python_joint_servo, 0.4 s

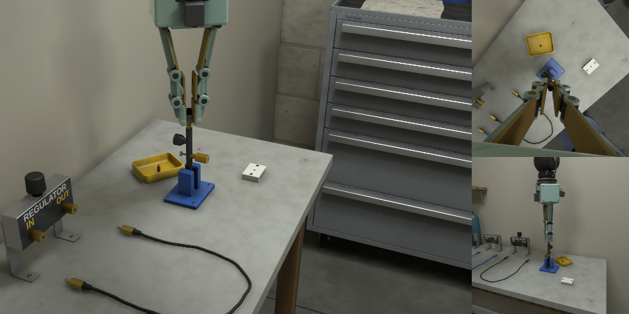R joints 26 44 93 0 43 -152, 779 -370 180, 0 0 -100, -81 -58 0, 12. Torso joints 164. Camera 373 479 606, 30 -82 -48, -93 -36 3
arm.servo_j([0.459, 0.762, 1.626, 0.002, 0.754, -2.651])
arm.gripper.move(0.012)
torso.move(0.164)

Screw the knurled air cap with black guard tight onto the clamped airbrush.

arm.servo_j([0.459, 0.771, 1.631, 0.002, 0.739, -2.638])
arm.gripper.move(0.000)
